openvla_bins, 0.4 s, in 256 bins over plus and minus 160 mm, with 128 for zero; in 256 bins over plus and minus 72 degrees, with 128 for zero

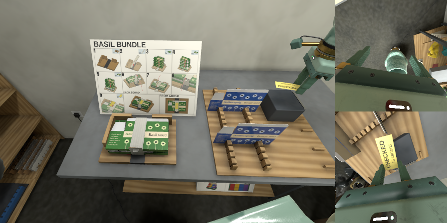R 459 -87 542, 1 63 77, 32 -74 60, 36. L -630 271 343, 6 67 74, 55 -64 54, 110. Base. Head -15 50. Camera 538, 0 -64 -77

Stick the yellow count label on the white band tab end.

48 150 109 128 142 145 73 128 128 128 128 128 128 255 128 128 128 128 128
